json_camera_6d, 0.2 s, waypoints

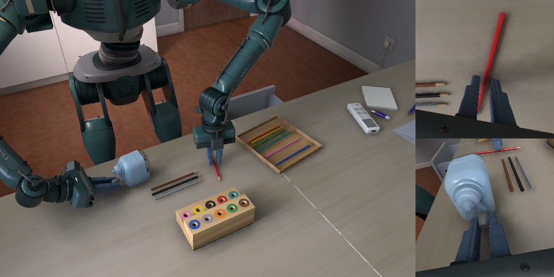R -259 124 984, 76 -1 65, 55 55 -63, 13. L 19 62 1063, 2 76 65, 97 -16 17, 15. Base. Camera 762, 0 -76 -65
{"right": {"position": [-0.259, 0.124, 0.984], "rotation": [0.359, -0.832, -0.423, 0.548, 0.555, -0.626], "gripper": 0.013}, "left": {"position": [0.019, 0.062, 1.063], "rotation": [-0.233, -0.629, 0.742, 0.972, -0.164, 0.166], "gripper": 0.015}, "base": [0.000, 0.000, 0.000]}

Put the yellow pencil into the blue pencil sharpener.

{"right": {"position": [-0.259, 0.124, 0.984], "rotation": [0.359, -0.832, -0.423, 0.547, 0.555, -0.627], "gripper": 0.012}, "left": {"position": [0.019, 0.047, 1.065], "rotation": [-0.308, -0.612, 0.729, 0.951, -0.207, 0.228], "gripper": 0.008}, "base": [0.000, 0.000, 0.000]}
